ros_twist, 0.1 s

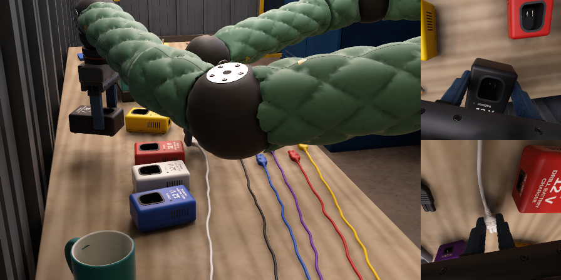R 839 181 29, 29 -19 -94, 55 84 0, 18. L 984 297 87, 0 -1 -100, -37 93 -1, 64. Camera 232 1052 479, 50 -77 -39, -84 -54 0

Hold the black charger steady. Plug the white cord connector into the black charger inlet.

right_twist: {linear: {x: 0.004, y: -0.009, z: 0.020}, angular: {x: 0.00, y: 0.00, z: 0.49}}
right_gripper: {position: 0.000}
left_twist: {linear: {x: -0.036, y: -0.021, z: 0.003}, angular: {x: -0.01, y: 0.00, z: -1.51}}
left_gripper: {position: 0.055}
